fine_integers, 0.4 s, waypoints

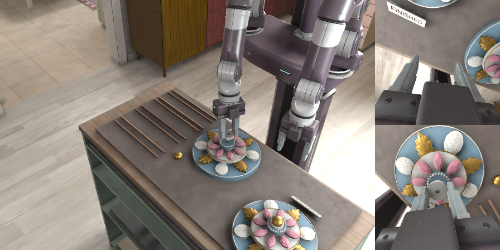R 407 56 991, 6 13 -99, 90 -43 -1, 36. L 361 273 1034, 0 0 -100, 25 -97 0, 67. Base. Camera 1132 648 1834, -51 -56 -66, -74 67 0
40683,5597,99102,-25826,-16279,-1849,3591,36074,27260,103379,31155,3905,37,6685,0,0,0

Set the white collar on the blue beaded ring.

40714,5514,97997,-25821,-16279,-1848,3430,36113,27262,103367,31159,3906,30,6685,-17,16,0
